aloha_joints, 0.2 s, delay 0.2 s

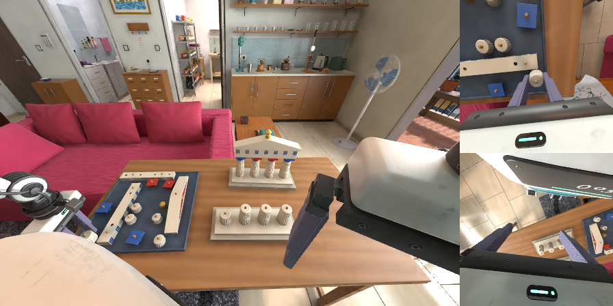R joints 115 23 -71 121 -54 101 -74, 248 -60 374, 0 0 -100, 1 100 0, 128. L joints 49 125 -99 116 -86 42 -69, 122 572 58, 0 0 -100, -84 -55 0, 37. Torso joints 391. Base. Camera 146 42 593, 69 38 -61, 48 -88 0
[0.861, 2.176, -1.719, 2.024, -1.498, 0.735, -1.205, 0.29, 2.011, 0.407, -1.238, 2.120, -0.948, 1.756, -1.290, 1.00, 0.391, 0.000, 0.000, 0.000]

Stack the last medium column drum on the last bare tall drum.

[0.840, 2.275, -1.490, 2.179, -1.446, 0.908, -1.108, 0.19, 2.012, 0.407, -1.236, 2.117, -0.946, 1.759, -1.291, 1.00, 0.390, 0.000, 0.000, 0.000]
